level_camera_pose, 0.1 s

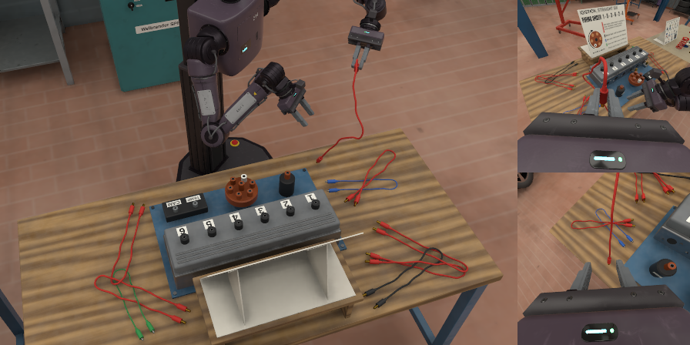R 183 1373 1440, 61 77 -20, -44 12 -89, 46. L 336 1165 1476, -32 51 -80, -93 1 37, 14. Base. Camera 1590, 1 76 65, 100 -1 0
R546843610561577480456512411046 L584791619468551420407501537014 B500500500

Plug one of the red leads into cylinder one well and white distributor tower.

L584791619468551420407501537000
